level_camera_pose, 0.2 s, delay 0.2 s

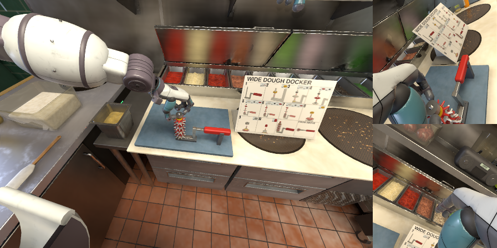R 271 38 472, 0 100 0, 25 0 97, 119, tips 21 -14 152, 30 130 154, 6 130 155. L -32 415 425, 1 100 -1, -80 0 -59, 18, tips 24 -31 133, 26 -85 135, 9 -54 93. Base. Head 14 48. Camera 1498, 0 74 67, 100 0 0
R568510368500600500525500597119t500500500i500500500m500500500 L492604356501600499420500441018t500500500i500500500m500500500 B500500500 E500500

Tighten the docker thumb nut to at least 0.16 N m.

R568509368 L491604356501600499468500405018 E500499
